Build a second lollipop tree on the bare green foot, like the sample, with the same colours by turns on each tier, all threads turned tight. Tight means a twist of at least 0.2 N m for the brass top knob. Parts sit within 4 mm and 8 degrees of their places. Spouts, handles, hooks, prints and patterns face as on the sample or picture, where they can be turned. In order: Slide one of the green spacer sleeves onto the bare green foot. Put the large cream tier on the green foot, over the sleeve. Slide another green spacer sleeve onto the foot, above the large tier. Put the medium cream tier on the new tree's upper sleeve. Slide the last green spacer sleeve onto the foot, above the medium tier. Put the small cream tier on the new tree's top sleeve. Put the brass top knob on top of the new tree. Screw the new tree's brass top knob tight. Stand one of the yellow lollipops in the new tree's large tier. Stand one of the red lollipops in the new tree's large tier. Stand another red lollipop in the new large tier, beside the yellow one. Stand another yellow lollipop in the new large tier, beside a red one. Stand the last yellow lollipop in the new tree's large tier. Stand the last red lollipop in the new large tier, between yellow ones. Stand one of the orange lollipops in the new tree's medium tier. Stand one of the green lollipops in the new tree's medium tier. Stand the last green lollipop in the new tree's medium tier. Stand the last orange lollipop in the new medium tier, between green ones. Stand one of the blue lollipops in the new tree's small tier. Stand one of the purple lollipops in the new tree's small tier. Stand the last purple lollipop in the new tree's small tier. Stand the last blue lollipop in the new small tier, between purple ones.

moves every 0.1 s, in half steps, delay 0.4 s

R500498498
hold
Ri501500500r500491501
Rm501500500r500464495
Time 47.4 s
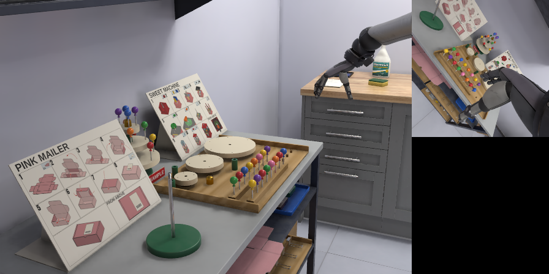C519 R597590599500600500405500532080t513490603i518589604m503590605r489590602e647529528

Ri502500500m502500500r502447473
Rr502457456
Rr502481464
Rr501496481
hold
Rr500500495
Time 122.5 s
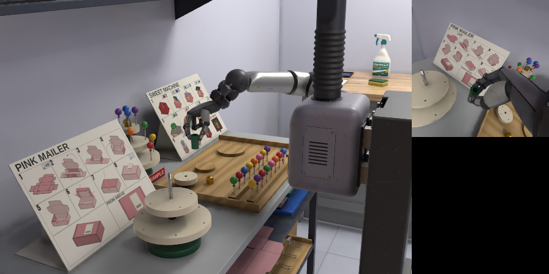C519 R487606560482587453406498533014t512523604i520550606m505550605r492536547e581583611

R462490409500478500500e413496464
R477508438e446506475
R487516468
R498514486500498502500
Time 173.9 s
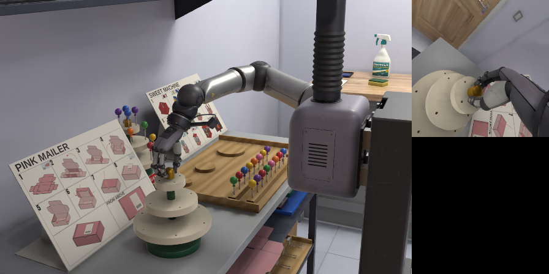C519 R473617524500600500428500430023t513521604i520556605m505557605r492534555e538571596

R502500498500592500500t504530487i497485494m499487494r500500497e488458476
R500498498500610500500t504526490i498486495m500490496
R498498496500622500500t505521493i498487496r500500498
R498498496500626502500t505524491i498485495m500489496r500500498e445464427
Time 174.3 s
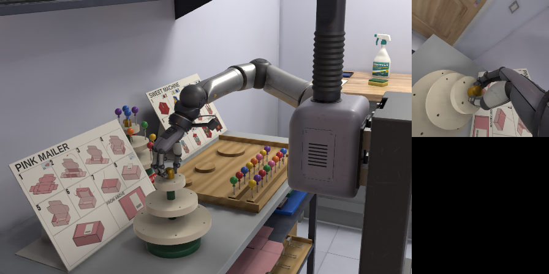C519 R473617524500600501419501442019t512523604i520554605m505554604r492534555e538569595

R500498498500628502500t506527489i497485495m499488495r500500498
R500498498500630502500t507527489i497486495m499489495r500500498
R500498498500630502500t507524491i497487496m499490496r500500498
R500498498502628500500t507523492i497488496m500491497r500501498e452482399
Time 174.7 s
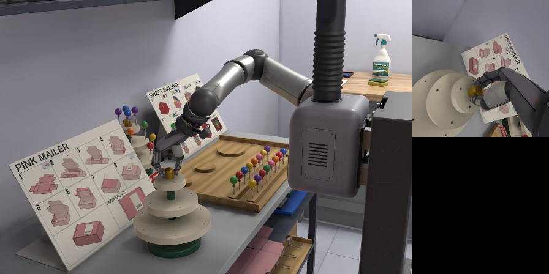C519 R473617524501600501400501496017t510524604i521554605m506554604r492534552e535561589

R500500498502628500500t507521493i497489496m500492497r500501498e468462389
R500500498502628500500t507520493m500493497e482454384
R500498498500630500500t506518494i498490496m500494497r500501499e484472396
R500498498498630500500t506517495i499490497m500495498
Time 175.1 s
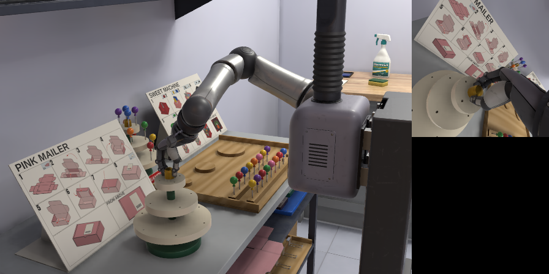C519 R473617524500600500434500576016t510524604i521553605m505553604r492534549e524557574

R500498498498622500500t506518495m500494498r500501499
R500498498500608500500t506520493i498488496m500492497
R500498498500574500500m500493497
Rt506519494i498489496
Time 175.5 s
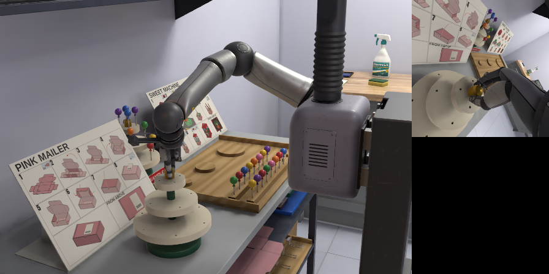C519 R473617524500600501508499600017t511524604i520554605m505553604r492535548e519551555

hold
hold
hold
R498498500498498500500t503511497i499493498m500496498
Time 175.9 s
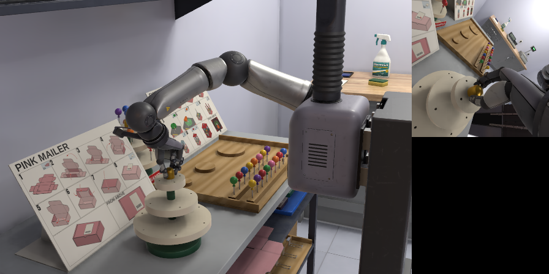C519 R473617524500600501562499578017t511524604i520554605m505553605r492536547e516556548

R498498500498492500500t500501500i500499500m500499500
R498498500498466500500t500499500i500501500m500501500
R500500500498436498500t500498500i500503500m500503500
R500500500498406498500t501497500i500504500m500504500
R500500498498388498500t501495500i500505500m500506500r500499502
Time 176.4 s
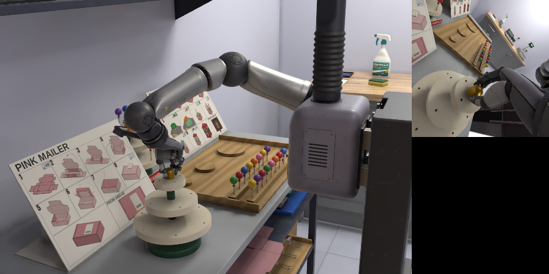C519 R473617524500600501564499577018t512524604i520554605m505553605r492536547e515556548

R502498498500378498500t501495500i500504500r500499504
R502498498500376498500t501497500r500498505
R502498498500374500500r500499505
R500498498500376500500r500499505
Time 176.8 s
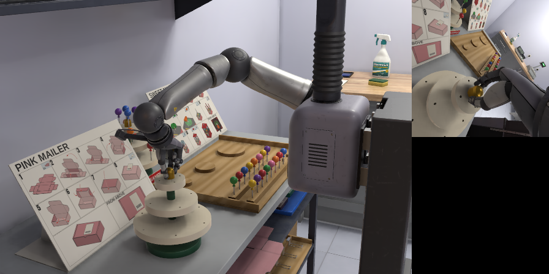C519 R473617524500600501535499594024t512521604i520557606m505557605r492536547e517553550

R500498498500376500500r500500503
R502498498500376498500r500500502
R502500498500374498500
R502500498500374500500
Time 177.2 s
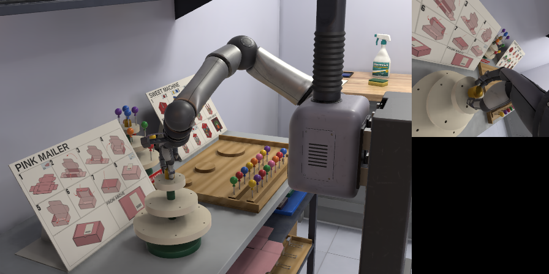C519 R472617524500600500460500591032t513517604i520561606m505561605r492534552e523547560

R500500498500378500500
R500500498500380500500
R500500498500386500500
R500498498498396502500e515560548
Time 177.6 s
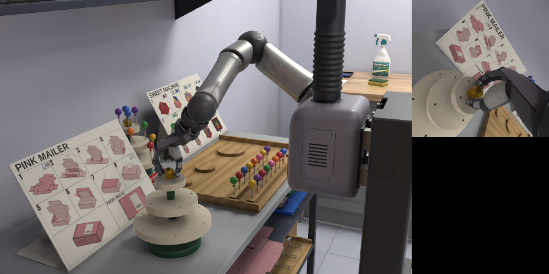C519 R473617524501600500407500536032t513516604i520561606m505562605r492534555e532547576

R498496498498430502500
R498498498500464502500
hold
hold
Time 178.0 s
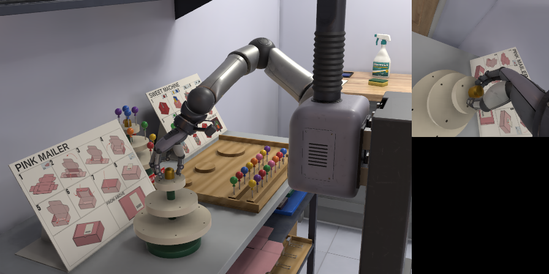C519 R473618524501600501407501462032t513516604i520561606m505562605r492534555e539554589

hold
R500498500500502500500t500503500i500496500m500497500
R500500500500504500500t500505500i500494500m500495500
R502500498500506500500t500505500i500494500
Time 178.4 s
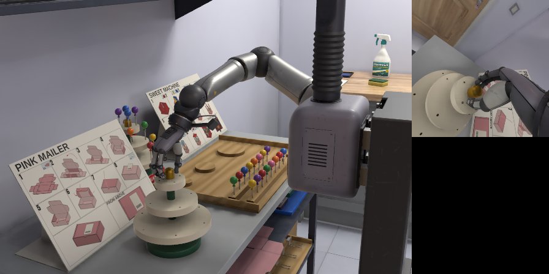C519 R473617524500600500423500436032t513516604i520561606m505562605r492534555e540560593

R502500498500508500500t500504500i500494500m500495500
R502498496500508500500t500499500m500495500
R500498498500512500500t500505499i499497499m500498499
R500500498500536500500t502518495i498491497m500494497r500500498
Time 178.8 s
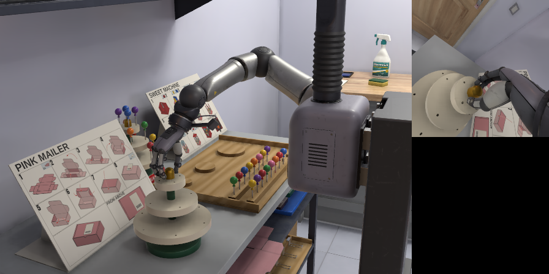C519 R472617524500600500423500436027t513519604i520558606m505559605r492534555e540560593

R500500498502564500500t503529489i498487495m499490495
R500498498502592500500t504531487i498485494m499488495r500500497
R500498498500610500500t504530487i497483493m499487494e473450438
R498498498498622502500m500486494r500500498
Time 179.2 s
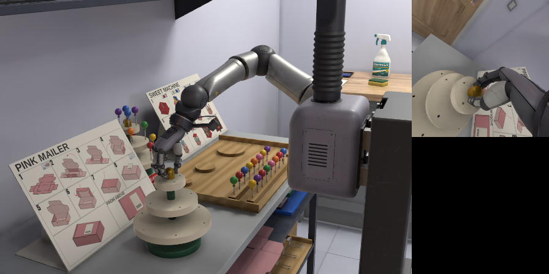C519 R473617524500600500420500441021t512520604i520554606m505554605r492534555e540559593

R498498500500628502500t504528488i497484494r500500498
R498498500500630502500t504527489i499485494m500488495r500500498
R500498500500630502500t503525490i499486495m500489496r500500498
R500498500500628502500t503523491i498488496m500490496r500500498
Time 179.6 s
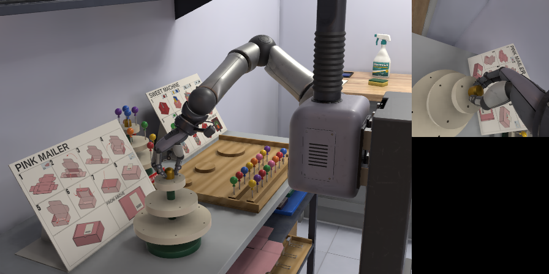C519 R473617524501600501401501486017t512524604i520553605m504554604r492534552e538550585

R500498500500628502500t503522493i498489497m500491497r500501498
R500498500500628500500t504520494i498490497m500492497
R502498500500628500500t504519494r500501499
R502500500500626500500t504517495i498492497m500493497r500501499
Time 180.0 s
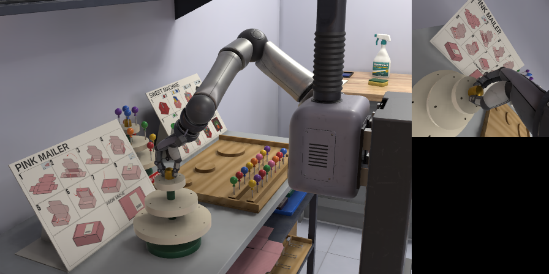C519 R473617524500600500421500561017t512523604i521552605m505554604r492534550e529544569

R502500498502626500500t504515496m500494498
R502498498502618500500t504514496i499493498r500501499
R502498498500606500500t504515495i499492497
R500498498500572500500t504517495i498491497m499492497
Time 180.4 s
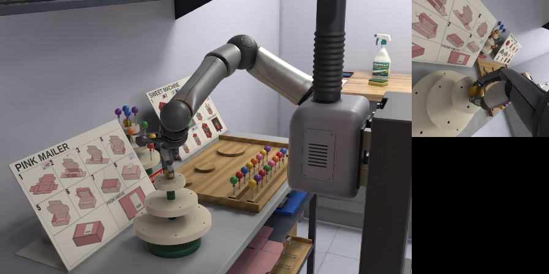C519 R473617524500600500490500599017t511523604i520552605m505554605r492535548e521547554

Rt503518494i498490496
Rt504521493i497488496m499490496
R502498498500502502500
Rt504522492i498487496m500489495
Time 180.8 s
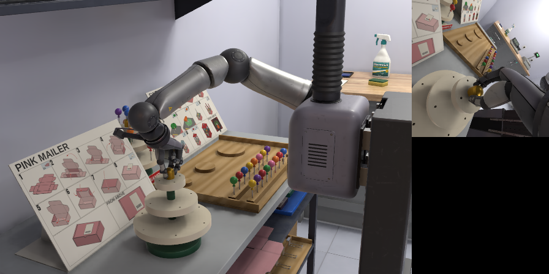C519 R473617524500600500560500580018t512523604i521553606m506554605r492536547e516555547

hold
Rt502518495i498490497m500492497
R500498500500498500500t501507498i499496499m500497499
R500498500500492500500t500499500i499501500m499501500
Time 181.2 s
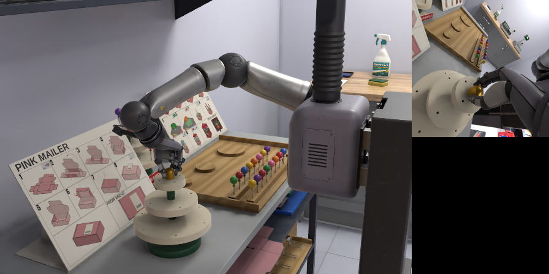C519 R473617524501600500572499570017t512524604i520553605m505554605r492536547e515557547

R500498500500466500500t500498500i500502500m499502500
R500500500500438500500t500497500i499503500m500503500
R502500500500406500500t500496500i500504500m500504500
R502500498500386500500t500495500i500506500m500505500r500499503
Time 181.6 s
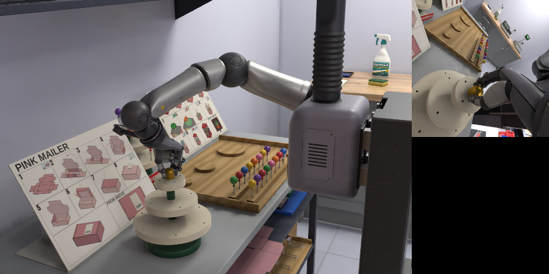C519 R473617524500600500571500570019t513523604i520554606m505554605r492536547e515557547

R502498498500376500500t500497500m500504500r500499504
R502498498500372500500r500500505
R500498498500372500500r500499505
R500498500500372500500r500499504
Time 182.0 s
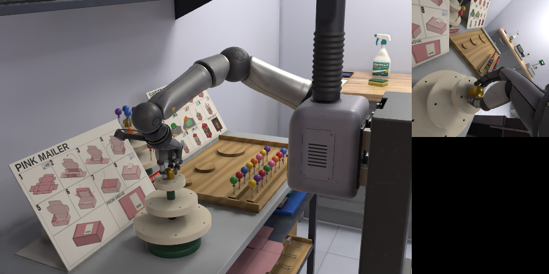C519 R473618524500600500536500593026t513519604i520558606m505558605r492536547e517553548

R502498500500372500500r500499503
R502498498500372500500
R502498498500372500500
R502500498500372500500
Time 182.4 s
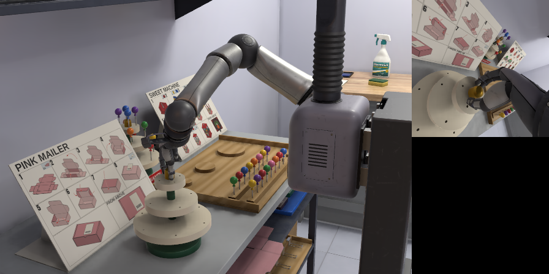C519 R472618524500600500458500591032t513517604i520562606m505561605r492535553e523546557

R502500498500372500500
R500500498500374500500
R500498498500382500500e529552563
R498498498500392502500
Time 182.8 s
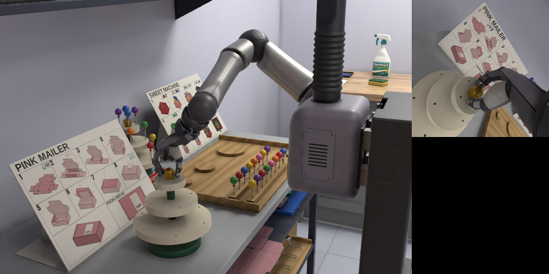C519 R473617524500600500406500533032t513517604i520562606m505561605r492534555e532546574

R498498498500424502500
R498498498500460502500
hold
R502498496500496500500
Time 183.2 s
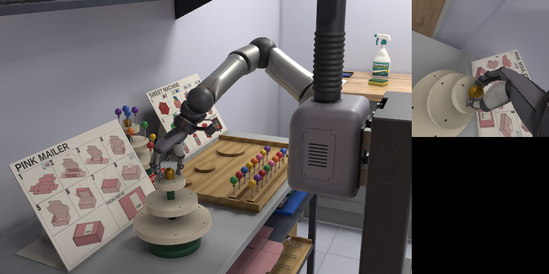C519 R473617524501600500409501458032t513517604i520562606m505561605r492534555e539553589

hold
hold
R500500500500502500500t500503500i500496499m501498500
R500500500502506500500t500505500i500493499m501495500
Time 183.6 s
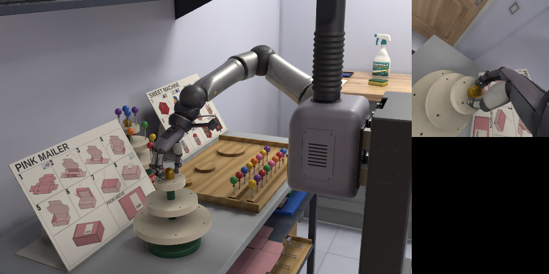C519 R473617524500600500423500437032t513517604i520562606m505561605r492534555e540559593

R500500498502508500500i500494500
R500500496500508500500t500504500i500496500m500495500
R502500496500508500500t500504500i500496500m500495500
R500500498500512500500t500504499i500497499m500498499
R500500498500536500500t501512497i499494498m499496498r500500498
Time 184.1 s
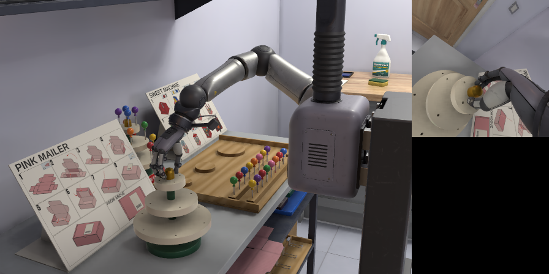C519 R473617524500600500422500437027t513519604i520558605m505560605r492534555e540559593

R500500498500564500500t502519494i498491497m499493496
R500498498502592500500t503522493i498490497m499491497r500500497e487448454
R500498498500610500500t503523492i498488496m500490496
R498498498500622502500i498487496m500489496r500500498
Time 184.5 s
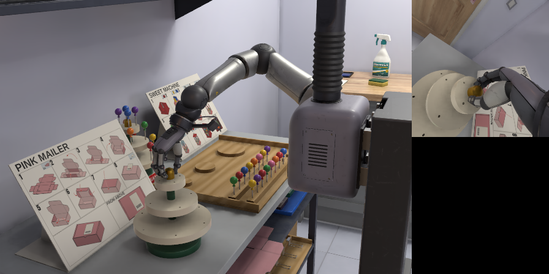C519 R473617524500600500419500441021t513521605i520555606m506555605r492534555e540557592

R498498500500626502500t503524491i498486496r500500498
R498498500500628502500t503521493i498489497m500490497r500500498
R500498500500628502500t503523491i498488496m500490496r500500498
R500498500500628502500r500500498
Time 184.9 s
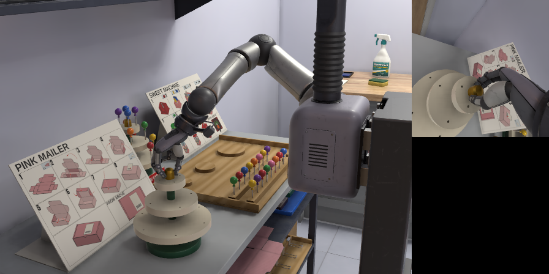C519 R473618524501600501401501488017t512524604i520554605m505554604r492534552e538549585

R500500500500628502500t504523491r500501498
R500500500500628500500t504521492i498490496m499491496
R500498498500630500500t504520494i498491497m500492497r500501499
R500498498500630500500m500492497r500501499
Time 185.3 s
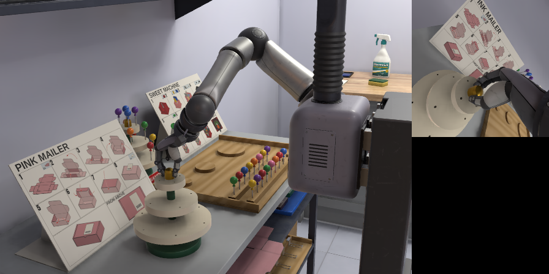C519 R473618524501600500416501554017t512523604i520553605m505554605r492534550e530543568

R500498498500628500500
R500500498500620500500t504519494
R500500498500606500500t504518494
R500500500500572500500t504516495i499491497m500492497
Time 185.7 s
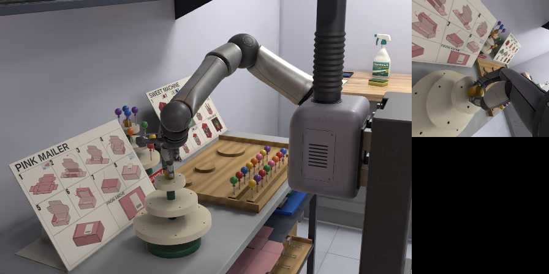C519 R473618524500600500490500600017t511523604i520553605m505554605r492535548e522547553

R500498500498536500500
hold
Ri498491497
Rt504514496i498492497m499493497
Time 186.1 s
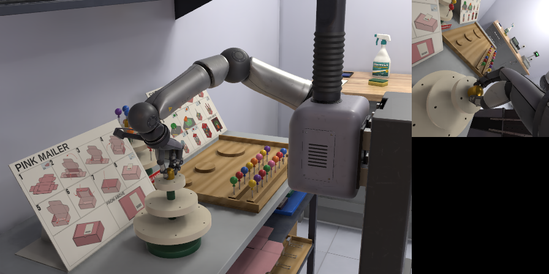C519 R473618524500600501555499584018t512524604i520553605m505554605r492536547e516555546

Rt503512497i498493498m499494498
R500500500500498500500t501505499i500497499m500498499
R500500500500492500500t500499500i501500500m501501500
R500500498500468500500t500498500i500502500m501502500
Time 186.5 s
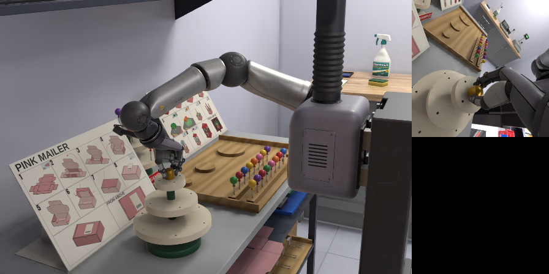C519 R473618524500600500573500569018t512524604i521553605m506554605r492536547e515556546

R500500500500440500500t500497500i500503500m500503500
R500500500500412500500t500496500i500504500m500504500
R502498500500392500500t500495500i500506500m500505500r500499503
R502498498500380500500t500497500i499505500r500499504
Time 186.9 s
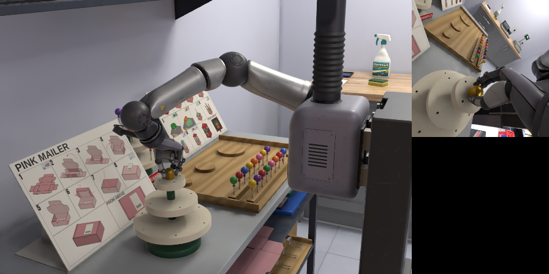C519 R473618524500600500571500570020t512522605i521554605m505555605r492536547e516556546

R502498498500376500500t501499500r500499505
R502498498500376500500r500499505
R500498498500378500500r500499504
R500498500500378500500
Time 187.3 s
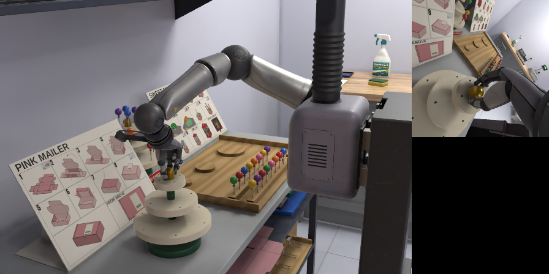C519 R472618524500600500539500592027t512519604i521558605m505559605r492536547e518551549

R502498500500378500500
R502498498500376500500
R502500498500376500500
R502500498500376500500
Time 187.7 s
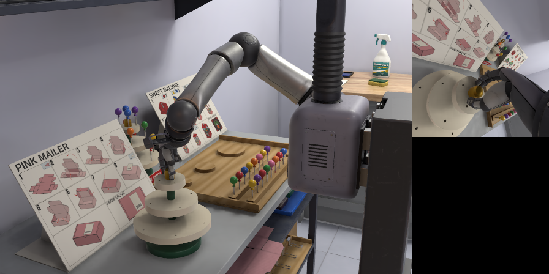C519 R472618524500600500455500589032t513517604i520562605m506562605r492534554e525545559

R502500498500378500500
R500498498500384500500
R498498498500390500500
R498498498500406502500e507564546
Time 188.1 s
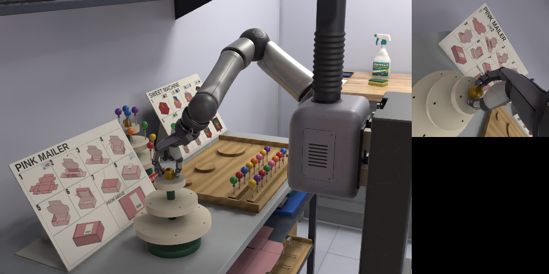C519 R473618524500600500405500532032t513517604i520562605m506562605r492534555e533545576

R498498498500428502500e497568536
R500500494500448502500e489592534
R500500498500468500500e485610528
hold
